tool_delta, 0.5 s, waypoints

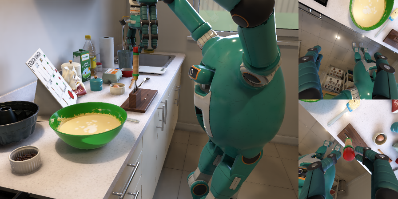R -54 200 1125, -1 100 1, -60 -1 80, 34, tips 0 -26 145, 12 25 146, -12 25 146. L -7 98 706, 0 100 -1, -15 1 99, 126, tips 0 75 145, 12 -74 147, -12 -74 147. Base. Camera 497, 1 37 93, 100 -2 0

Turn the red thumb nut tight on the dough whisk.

R499502500500501371501t500499500i500501500m500501500 L500501499499500500500 B500500500
